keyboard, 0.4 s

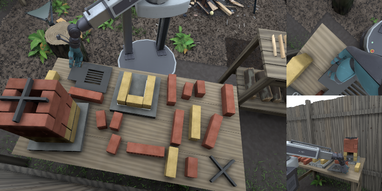R -430 938 663, -18 50 -85, -6 86 51, 26, tips 15 28 122, 22 67 123, 4 71 125, -13 72 121, -27 68 108. Base. Camera 990, 4 90 44, 100 -4 0

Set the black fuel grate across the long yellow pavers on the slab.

> d19 r23 s10 k2 q16 j3 x6 middle 0 -3 -1 ring 1 -4 -2
